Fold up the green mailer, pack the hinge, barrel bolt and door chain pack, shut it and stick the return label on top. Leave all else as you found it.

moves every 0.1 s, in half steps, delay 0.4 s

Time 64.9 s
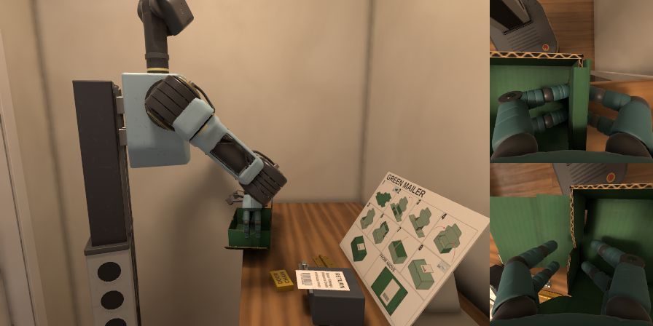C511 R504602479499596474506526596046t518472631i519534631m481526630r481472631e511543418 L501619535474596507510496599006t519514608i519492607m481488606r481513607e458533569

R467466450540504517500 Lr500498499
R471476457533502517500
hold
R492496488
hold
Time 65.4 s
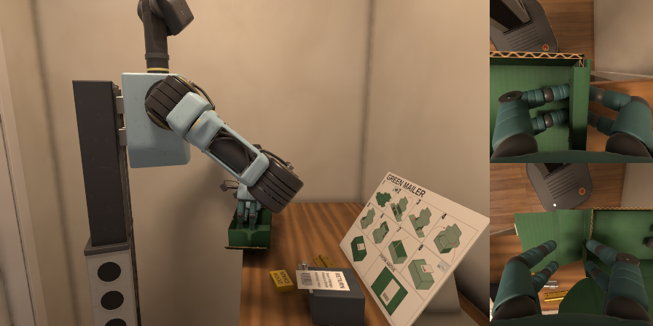C511 R499590471494600503510497599041t518471631i519529631m481529631r481471631e513540397 L501619535474596507510495599006t519514608i519492607m481488606r481513608e458533569

hold
hold
hold
hold
R496498501
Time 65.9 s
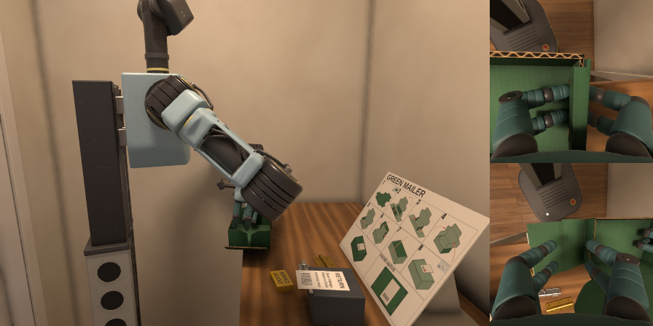C511 R496588467488598514511487599041t518471631i519529631m481529631r481471631e510539383 L501619535474596507510495599006t519514608i519492607m481488606r481513608e458533569

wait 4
Rt500498501i500502501m500502501r500498501
Rt500489502i500511502m500511502r500489502
Rt500479503i500524503m500524503r500476503
Rt500471501i500532500m500531500r500468500
Rt500473498i500528498m500528498r500472498
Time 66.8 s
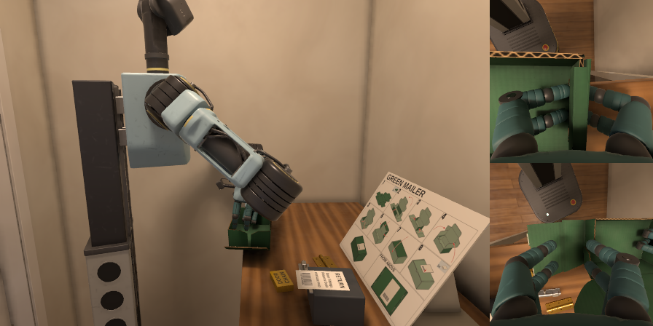C511 R495588467488598514511487599042t518471631i519529631m481529631r481471631e510539384 L501619535474596507510495599006t519514608i519492607m481488606r481513608e458533569

Rt500482497
hold
Rm500504499
Rr500498499
R497500488501500502500t500512500i500489500m500489500r500511500
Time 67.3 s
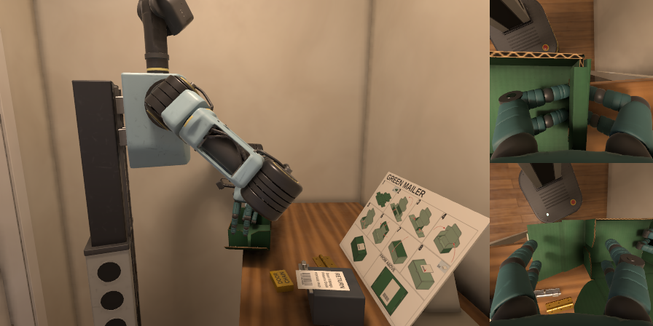C511 R495588467488598514511487599109t518437632i519563632m481562632r481438633e510539384 L501619535474596507510495599006t519514608i519492607m481488606r481513608e458533569

R491500465502500506500r500511500
R485500445501500509500t500511500i500490500m500489500r500511500
R482500433501500512500t500510499i500491499m500490499r500509499
R482500430501500512500t500511498i500490499m500490499r500509499
R485502431499500510500t500511494i500490499m500489497r500510498
R485504431498500508500t500514485i500489491m500488489r500511491
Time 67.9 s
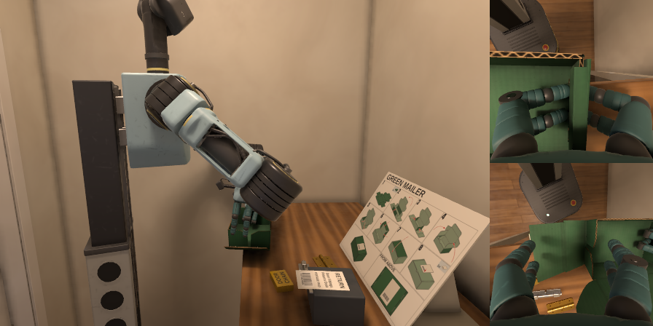C511 R495587464486598515511487598095t518445631i519556632m481556632r481444632e508537378 L501619535474596507510495599006t519514608i519492607m481488606r481513608e458533569

R486508432t500516483i500487486m500484484r500513486
R486510432497498507500t500513486i500484483m500485484r500516483
R489512433494498509500t500506494i500487486m500489488r500513486
R491514432493496512500t500502497i500495494m500496494r500505494
R489516433493498512500i500497496m500498497r500503496
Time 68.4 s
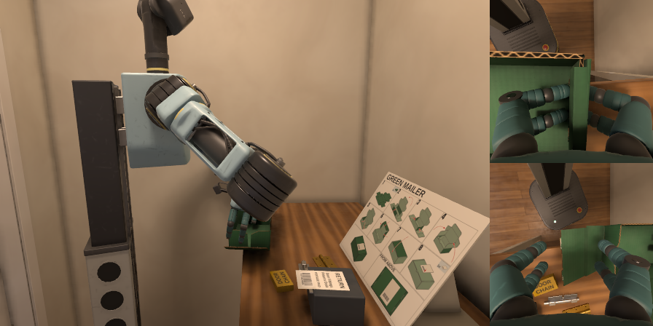C511 R491588449479597515512487598063t518463622i519542628m481541626r481458628e502529363 L501619535474596507510495599006t519514608i519492607m481488606r481513608e458533569

R490520437496498508500t500502499i500499500m500498500r500501500
R490528444497498502500t500501500i500498498m500499499r500502498
R488540457497498492500t500502499i500497499m500497499r500503499
R486556471498500482500t500499500i500499498m500500499r500501498
R485568484501502476500t500499500i500500499r500500499
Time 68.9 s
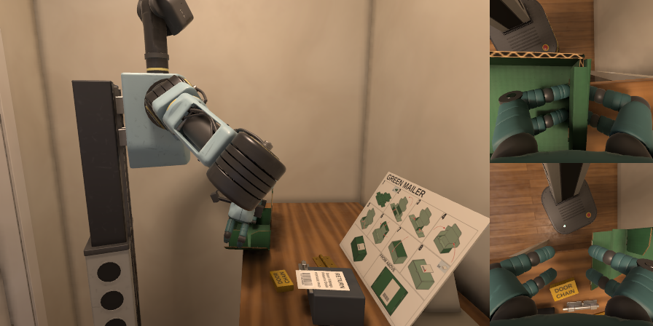C511 R489591435472595512511491599039t519473611i519528613m481528612r481472613e496521354 L501619535474596507510495599006t519514608i519492607m481488606r481513608e458533569

R486576493503502472500
R488584503508502468500
R495590518516502463500
R497576521517502467500
R497544517513502480500
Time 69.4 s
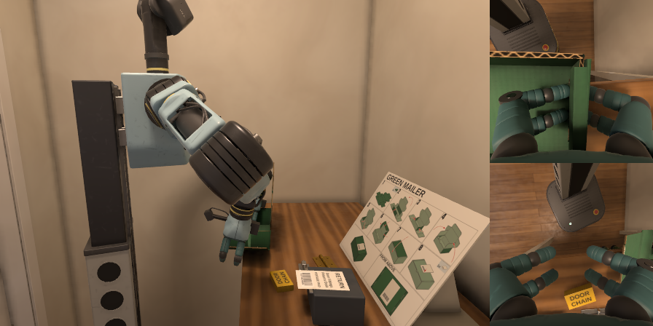C511 R487602427481598511511491599037t518473611i519527611m481526611r481474611e491520351 L501619535474596507510495599006t519514608i519492607m481488606r481513608e458533569

hold
R499504503502500496500
hold
hold
R502496532512502499500 Li500503497
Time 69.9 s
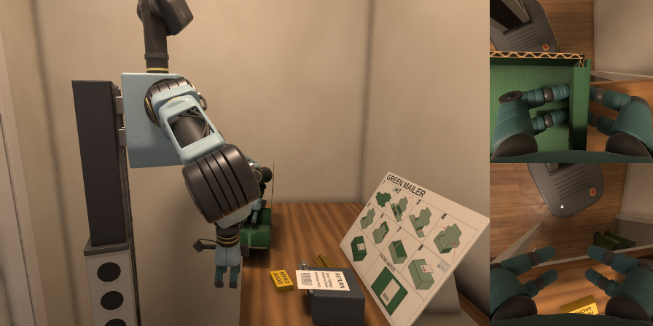C511 R486617430500598519509481598038t518473611i519527611m481527611r481473611e488527352 L501619535474596507510495599006t519514608i519492607m481488606r481513608e458533569

R507492565522504497500
R511490589531504496500
R514486594536504496500 Lr500499500
R515480591543502496500
R517470587549502494500
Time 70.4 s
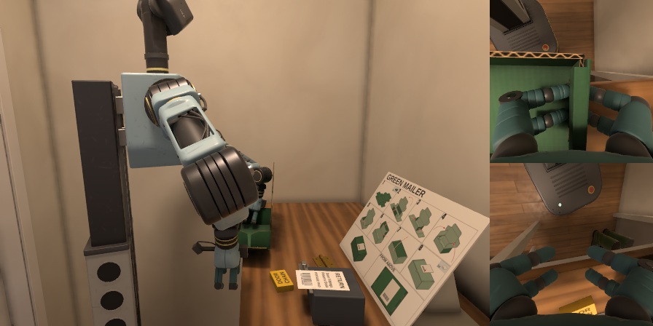C511 R486617431502598522509478597038t518473611i519527611m481527611r481473611e488528353 L501619535474596507510495599006t519514608i519492607m481488606r481513608e458533569

R522462584549500494500e506508508
R528458582544500495500 Li500503498
R533454579540500495500
R535454578536500496500
R532454574531500496500
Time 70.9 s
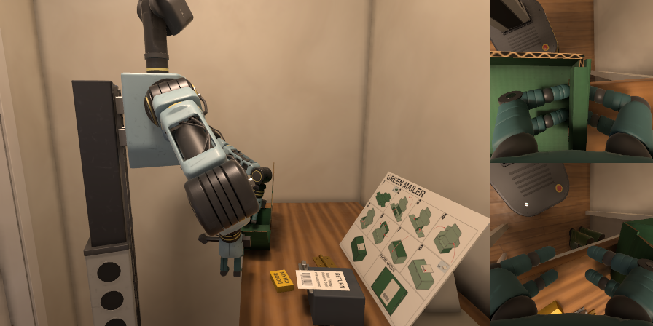C511 R490613453506586550510450586038t518473611i519527611m481527611r481473611e488534357 L501619535474596507510495599006t519514608i519492607m481488606r481513608e458533569

R527460571525500498500
R519472569518500498500
R514486568
R509506561490500499500 Lr500498499
R506520553471502503500
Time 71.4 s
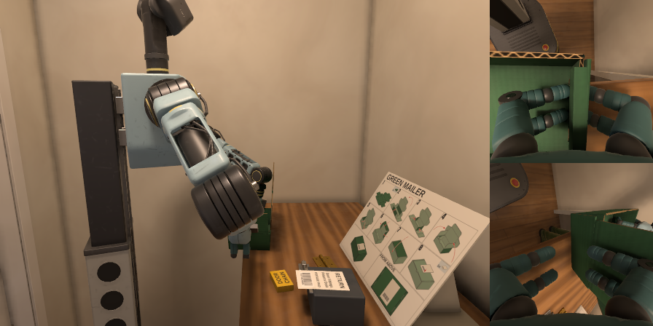C511 R497603471508570571508428569038t518473611i519527611m481527611r481473611e491538361 L501619535474596507510495599006t519514608i519492607m481488606r481513608e458533569

R503524541453502505500
R500524526442500507500i500503502m500502501
R497522514435498510500i500503502m500502501
R496524505431498512500m500502501e548510609
R494526502431498515500
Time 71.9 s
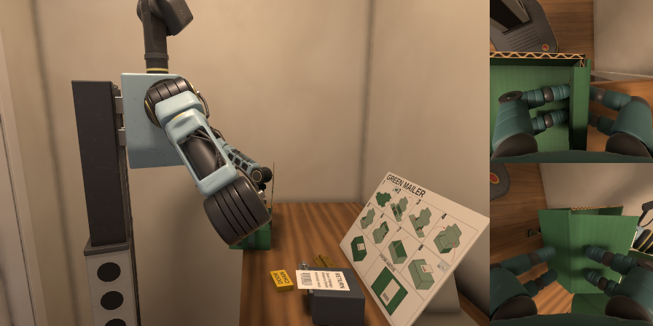C511 R500603483509572569509431571035t518473611i519525610m481525610r481473611e496545374 L501619535474596507510495599006t519514608i519492607m481488606r481514608e458533569

R493526500436498516500m500502502
R493518497454498514500i500500499
hold
hold
R498502497
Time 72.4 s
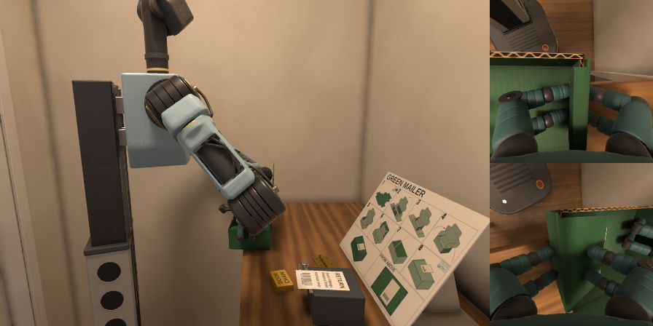C511 R500609486501596529512471595038t518473611i519527612m481526611r481473611e505548396 L501619535474596507510495599006t519514608i519492607m481488606r481513608e458533569

hold
hold
R494508494496500505500t500503498i500497498r500503498
R490512492495500511500 Li500503499
R486518490493500514500t500503498i500496499r500503498
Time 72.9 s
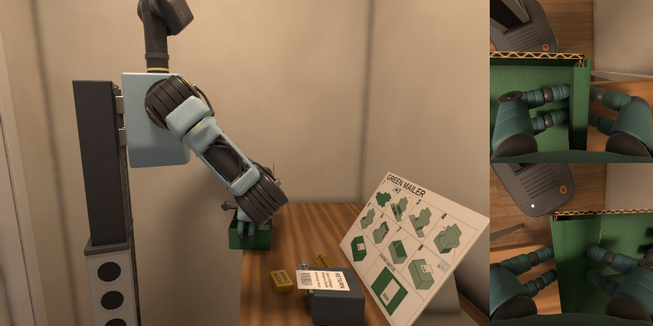C511 R499610485496599515512486598037t518473611i519526611m481528612r481473611e506548401 L501619535474596507510495599006t519514608i519492607m481488606r481513608e458533569

R484518491492498517500t500504499i500496499r500504499
R484518491492498517500t500505500i500495500r500505500 Li500503498
R484518491492498517500t500505500i500501500r500505500
R484518491493498514500t500505500i500501500r500505500
R484518491493498514500t500505500r500505500
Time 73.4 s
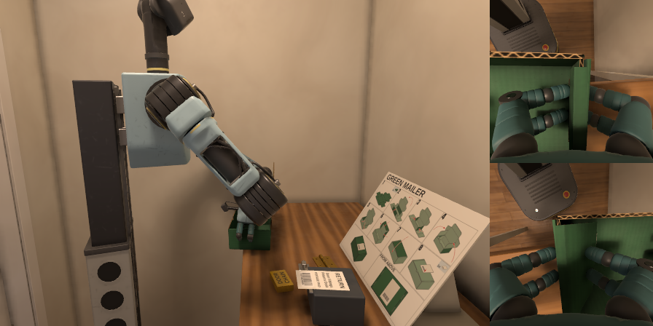C511 R498613484489599511513490599030t518477609i519523609m481528612r481476609e506549402 L501619535474596507510495599006t519514608i519492607m481488606r481513608e458533569

R486518490494498516500t500505500r500505500
R487516492494498516500t500505500r500505500
R491510494495500511500t500505500r500505500
R494504494496500505500t501500500r500505500
Rt500502498i500496498m500495498r500503498
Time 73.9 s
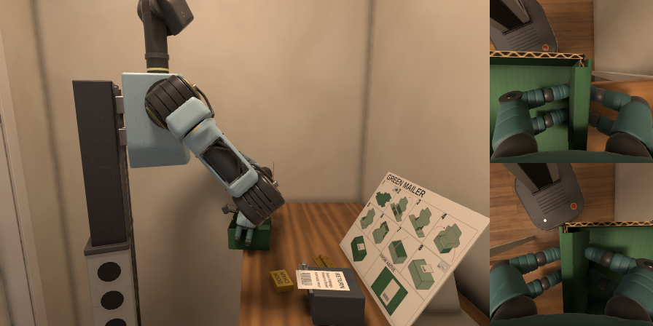C511 R494616483478597505512497599023t518484609i519523609m481528612r481484609e505550404 L501619535474596507510495599006t519514608i519492607m481488606r481513608e458533569

R498502497t500507494i500487493m500485493r500510492
R498500497t500512490i500480487m500476486r500516485
Rt500512490i500480486m500476485r500518484
R499496498i500482488m500479487
R501494502t500507496i500489494m500490495r500512491
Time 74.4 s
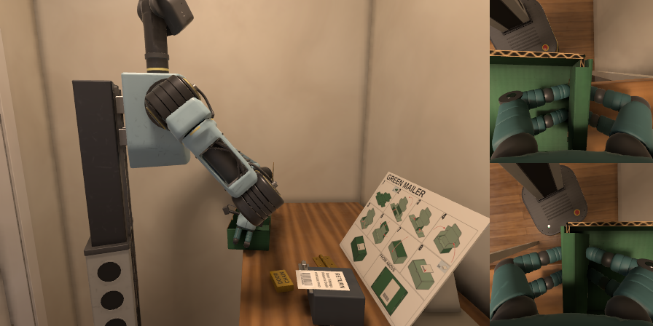C511 R493617482473596503512500599019t519488608i519523608m481527612r481488609e504550405 L501619535474596507510495599006t519514608i519492607m481488606r481513608e458533569

Rt500509496i500488494m500493495r500514491
R499494503
R499494503i500487493
Rt500508494i500486491
R501494504
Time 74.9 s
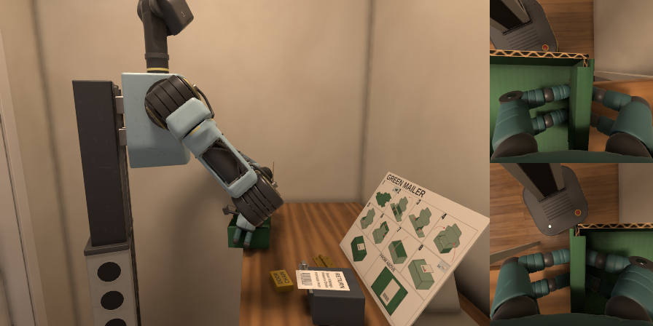C511 R493617481473596503512501599003t519494604i519513604m481514606r481494604e504550405 L501619535473596507510495599006t519514608i519492607m481488606r481513608e458533569

hold
R501494504
hold
hold
hold
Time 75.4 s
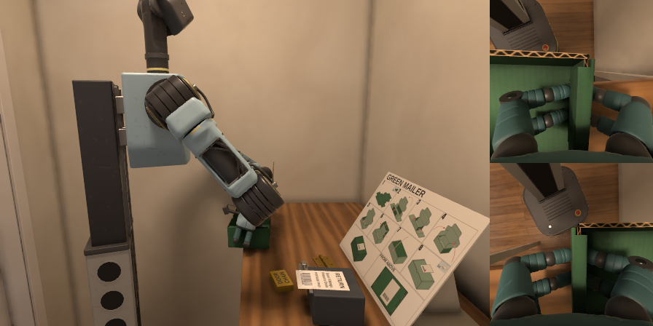C511 R493616481472596503512501599003t519495606i519514605m481515607r481495606e504550405 L501619535473596507510495599006t519515608i519493607m481488606r481513608e458533569

R499504503t500507495i500487492m500493496r500512490
R499512503t500505497i500491495m500498499r500509493
R499518503t500503499i500494497m500502501r500506496
R501520504t500502499i500495498m500503501r500504497
R501516504i500497499m500504502r500503498
R501518504t500501500m500504502r500502499
R501518504t500500501i500498500m500501498r500501500
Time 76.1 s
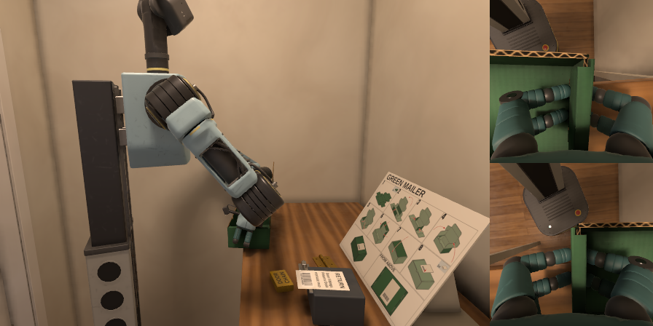C511 R493618481472596503513501599003t519495606i519514606m481515608r481495606e504550405 L501619535473596507510495599006t519515608i519493607m481488606r481513608e458533569

R501520504i500499501m500500498r500501501
R499518503t500500501m500501499r500501501 Li500501499r500497498
R499518503r500501501
hold
Ri500500501m500502501
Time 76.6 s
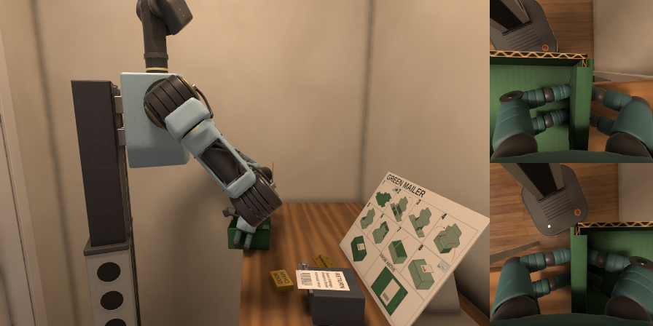C511 R493619481473596503512500599005t519494606i519515605m481519609r481494605e504551405 L500619535473596507510495599006t519515608i519493607m481488606r481514608e458533569

hold
hold
R511510509492492506500t500502500i500498499m500500501r500503500 L499504510t500497498i500503498m500501499r500496497
R529504519487484506500i500497498m500499500r500503499 L505504523500496500500m500502499
R559504528489474505500t500503499i500496498m500498499r500505498 L514504532500484500500t500496498i500504498m500503499r500495497
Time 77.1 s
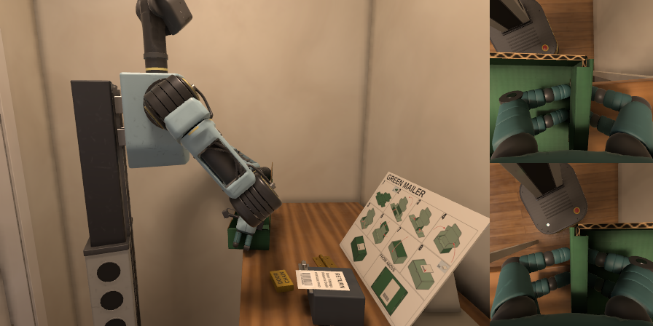C511 R494620481475597504512499599006t519493607i519515607m481519607r481493606e504551405 L500619535473596507510495599006t519515608i519493607m481488606r481514608e458533569

R586504532492466506500t500503499i500495498 L522502533500470500500
R611504520495456503500 L529502512499458503500
R630504500495448503500 L536502488499452503500i500505498
R637504479498446504500 L540502459501450502500
R637504464498448504500r500503499 L544502440500452500500
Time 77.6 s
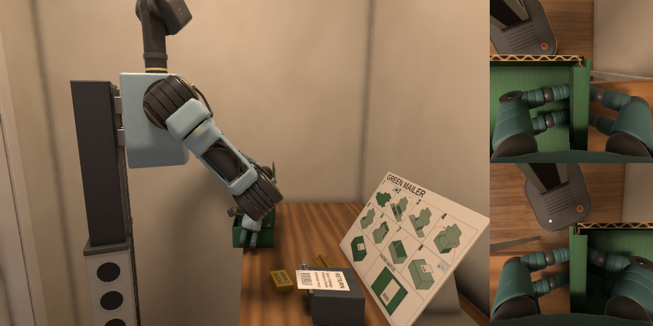C511 R501619485474597497501503600005t519494607i519516607m481518606r481495607e506548413 L502619539473596505502495600005t519514607i519492607m481491606r481513607e458532570

R621504461497456502500 L545502434500460500500
R597504462497466502500i500494497 L541502439500468500500e537510459
R562504474497478502500r500503498 L529502457500480500500e528504470
hold
hold
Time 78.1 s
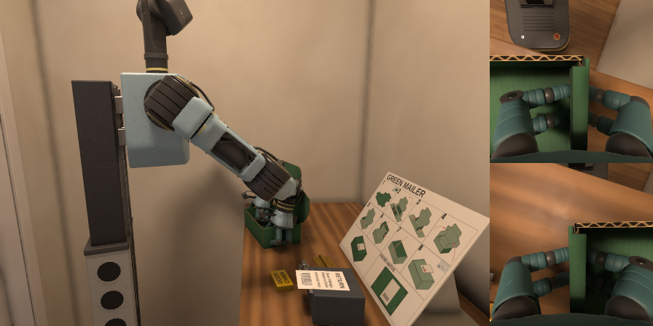C511 R529619481477596487466504594005t519495608i519516608m481518606r481495607e512540423 L511619533473596495467495594005t519514608i519493608m481491606r481514608e462535564

hold
hold
R499500498500500500500 L499500498500500500500
hold
Ri500494496
L499500498
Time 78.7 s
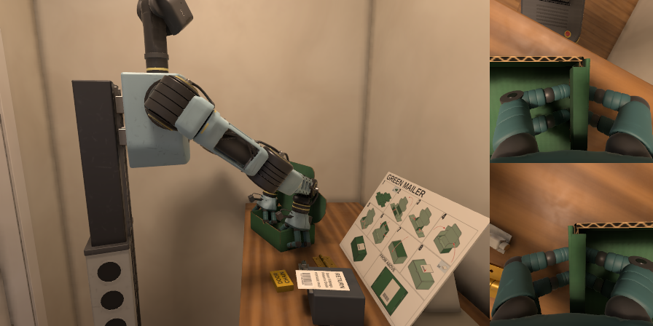C511 R537619478478596485458504591005t519495608i519516608m481518606r481495607e513538425 L514619528474596493459495591005t519514608i519493608m481491606r481514608e465535561

R499498498500500500500 L499498498500500500500
hold
hold
hold
hold
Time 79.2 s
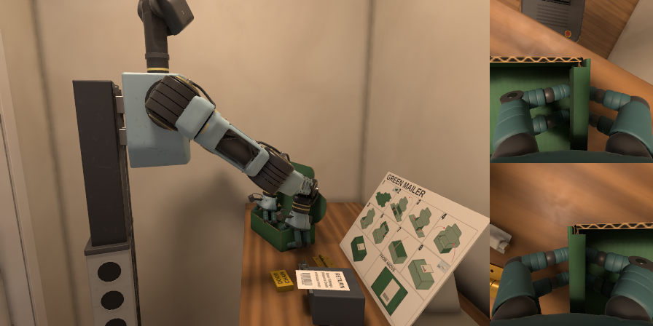C511 R537619478478597486458504591005t519495608i519516608m481518606r481495607e513538424 L514619528474596493458496591005t519514608i519493608m481491606r481514608e465535561

Rt500501499i500497498r500501499 Lt500499499i500503498r500497498
Rt500500499i500499500m500499500r500499500 Lt500501500i500501500r500501500
Rt500498500i500502500m500502500r500498500 Lt500502500i500498500m500498500r500502500
Rt500496500i500504500m500504500r500496500 Lt500504500i500496500m500495500r500504500
Rt500485500i500509501m500509504r500485500 L497500499t500507500i500487500m500490501r500507500
Rt500477506i500525515m500521520r500476507 Li500486500m500491502r500507500
Rt500475511i500523521m500523524r500472513 Lt500503501i500490501m500493503r500504501
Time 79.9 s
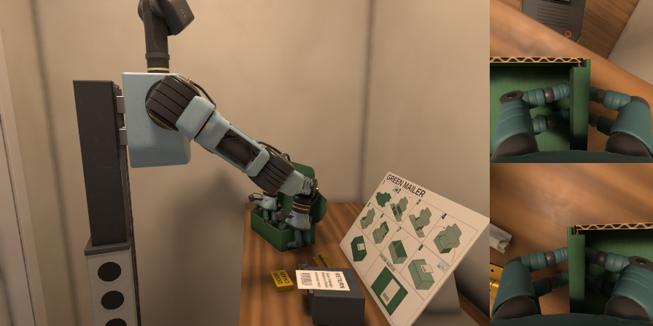C511 R538619478478597486459504591006t519494608i519516608m481518607r481494607e513538424 L514619528474596493458496591006t519515608i519492608m481491606r481514608e465535561

Ri500514511m500523522r500480511 Li500496501m500496502
Rt500490507i500503500m500528518r500488507
Rt500495503m500533513 Lm500498501
R496510493496498501500m500536510r500497501 L506484498502502496500
R501484494498496494500t500499500m500539507 L512456499504502488500
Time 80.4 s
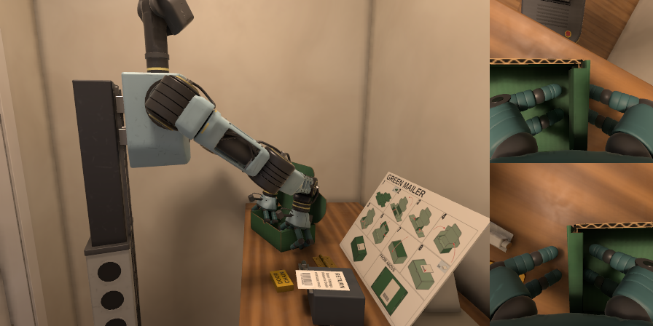C511 R538617479479597487458503591046t519473614i519535620m481521615r481475613e514537424 L514619528474596493458496591026t519521608i519480608m481482607r481521608e465535561

R504452499504498485500i500500499m500541505 L516424502506502479500
R509418506510498479500m500538500 L516402506507500471500
R514394503515494476500m500509497 L508392509507500467500
R518396491516484477500m500492493 L499392513507500464500
R526418471515462483500m500480489 L479406530505500463500
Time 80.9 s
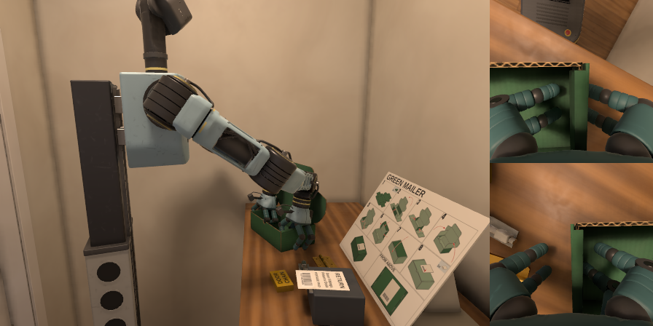C511 R539613479483598490458502591060t519462620i519538621m481534633r481462620e516537418 L515615528478597494459496591026t519521609i519479609m481479609r481522609e464533565

R539446450508436490500 L453426555500500460500
R547470433504414495500m500490492 L425446576495502456500
R549482422502402499500 L407454588493502454500
R549486418500398500500 L415464575493502461500
R549488415498396501500 L445476544496502476500
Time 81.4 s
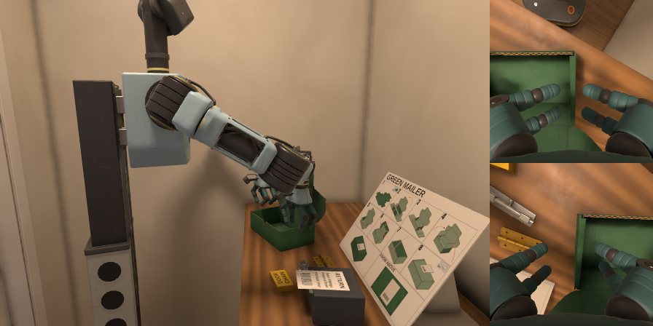C511 R543595477499600499446500584060t519462620i519538620m481545626r481462620e520531404 L516594532503600499459502591026t519521609i519479609m481479609r481522609e451524578

R546502421498404501500e502472456
R541522432500418500500e500482467
R532552450500440500500
R516582473500464500500
R503594486
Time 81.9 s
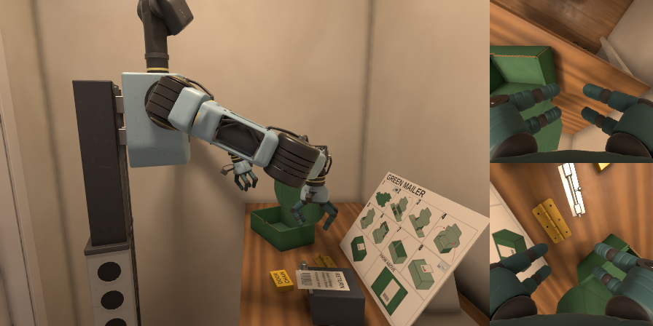C511 R553591463500600500406500534060t519462620i519538620m481538620r481462620e521526393 L502586546530595495462516591026t519521609i519479609m481479609r481522609e424511588

R497586495
R496562498
R499534498
hold
hold
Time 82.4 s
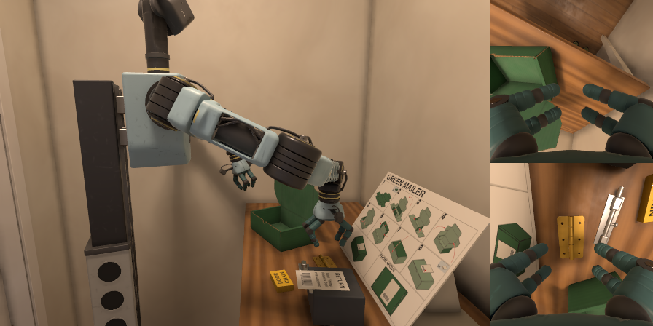C511 R559605453499600500400499493060t519462620i519538620m481538620r481462620e520528392 L502586547530595495463517591026t519521609i519479609m481479609r481522609e423511588

hold
hold
Lt500505507i500495507m500495507r500505507
Lt500518518i500481518m500481518r500519518
Lt500533521i500465521m500465521r500534521
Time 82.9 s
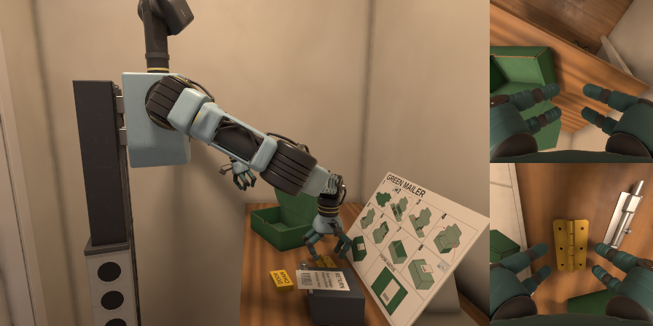C511 R559611453500600500400500493060t519462620i519538620m481538620r481462620e519530393 L502586547530595495463517591026t519521609i519479609m481479609r481522609e423511588

Lt500537515i500464516m500464516r500535516
Lt500525506i500470507m500470507r500529507
Lt500512501i500484501r500517501
Lt500505499
Lt500503499
R497502499
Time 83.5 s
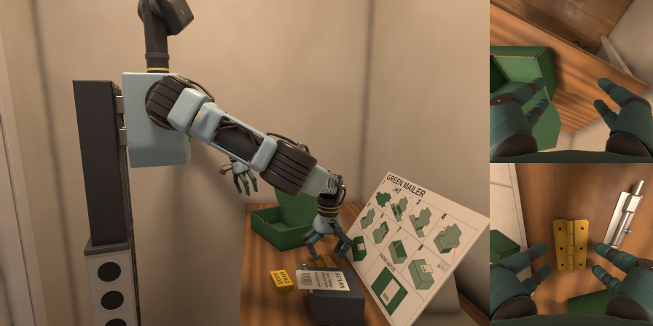C511 R559611453500600500400500493060t519462620i519538620m481538620r481462620e519530393 L502586547530595495463517591096t519557632i519445631m481445631r481554631e423511588

R497522499
R498542501500498500500
R497550499
R497542499
R499526498
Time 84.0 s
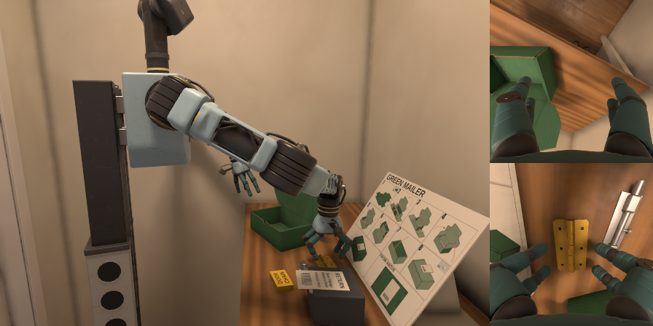C511 R559612453500600500400500493060t519462620i519538620m481538620r481462620e519530393 L502586547530595495463517591112t519566631i519435631m481433631r481566631e423511588

hold
hold
hold
Rm500500501
Rm500500501
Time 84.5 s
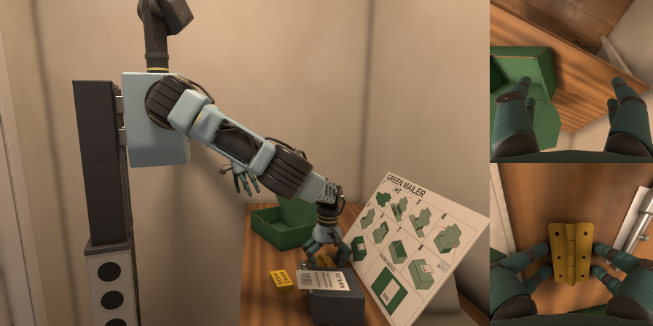C511 R559619453500600500400500492059t519462620i519538620m481538620r481462620e518533396 L501586547530595495463517591112t519566631i519435631m481433631r481567631e423511588

Rt500508494i500492494m500491494r500508494
R497514499
Rt500508494i500492494r500508494
Rt500499500i500501500m500501500r500503498
R498506497t500504499i500494498m500493498r500506498
Rt500505498i500493498m500492497r500507498
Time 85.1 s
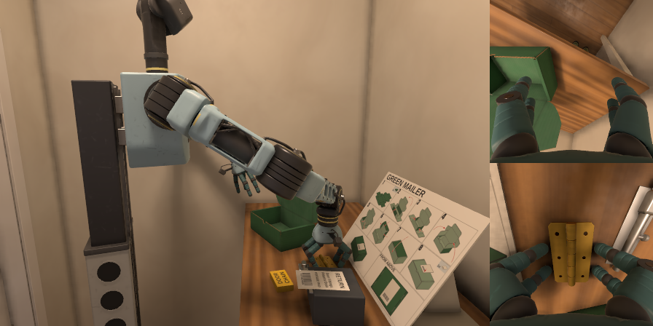C511 R559619453500600500400500492052t519466617i519535617m481535617r481465618e518533397 L501586547530595495463517591112t519566631i519435631m481433631r481567631e423511588

Ri500492497m500491497r500508498
Rt500505497i500492497m500492497r500508497
hold
Rt500506497i500491496m500491496r500509496
Rt500507497i500490496m500490496r500510496
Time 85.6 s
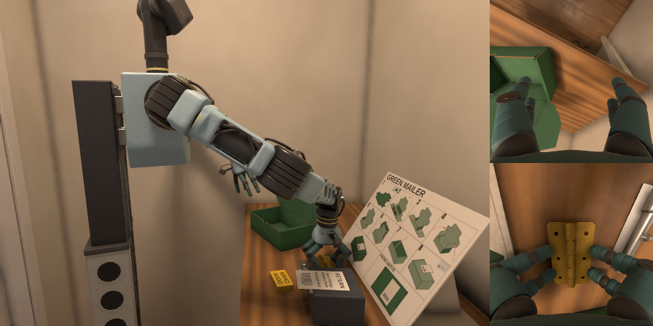C511 R559620453500600500400500492041t519472613i519529614m481528614r481472613e518533397 L501586547530595495463517591112t519566631i519435631m481433631r481567631e423511588

Re505492504
Rt500508497i500488496m500488496r500512496e511484505
Re513478506
R498502497t500509497i500486495m500486495r500513495
R498496497t500509496i500486494m500486494r500514494
R498486497
R498476497t500510495i500484493m500484493r500516493
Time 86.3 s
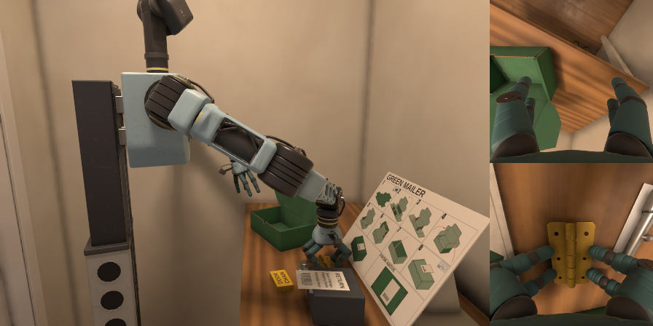C511 R559620453500600501400500492041t519472613i519529613m481528613r481472613e519531397 L502586547530595495463517591112t519566631i519435631m481433631r481567631e423511588

R499458498
R499444498
R499422498 L497500499
R498402501
R494394506500504500500
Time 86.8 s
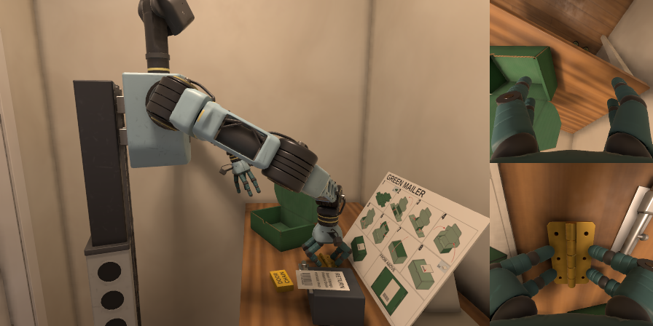C511 R559617453500600500400500492040t519472613i519529613m481528613r481472613e520529396 L502586547530595495463517591112t519566631i519435631m481433631r481567631e423511588

R488396518500512500500
R474420548500528500500
R459446580500546500500
R444472611500562500500
R435488627500572500500
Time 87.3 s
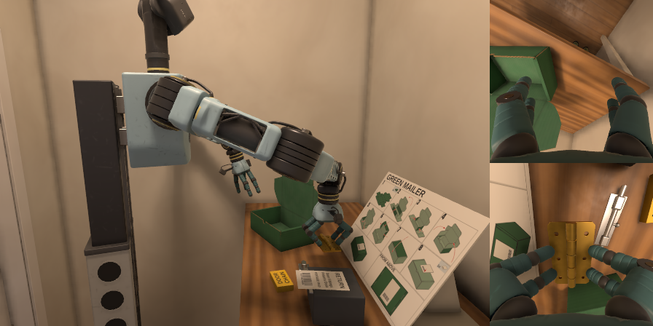C511 R559598454501600500400501494040t519472613i519529613m481529614r481472613e522521390 L502586547530595495463517591112t519566631i519435631m481433631r481567631e423511588

R430496633501576502500
R431498635500578500500
R428496634500578500500
R430498633502578499500
R431500632502576499500e463508625
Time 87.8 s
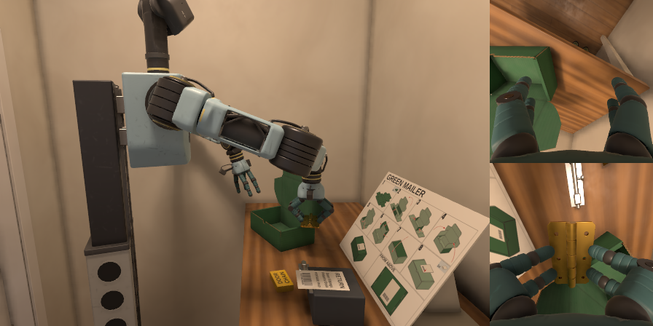C511 R549591474501600500405501532040t519472613i519529613m481529614r481472613e524522400 L502586547530595495463517591112t519566631i519435631m481433631r481567631e423511588

R435508622502572499500e455504621
R451534592502554499500e453508599
R470566556502534499500
R488594525t500510496i500483492m500483492
R499608506
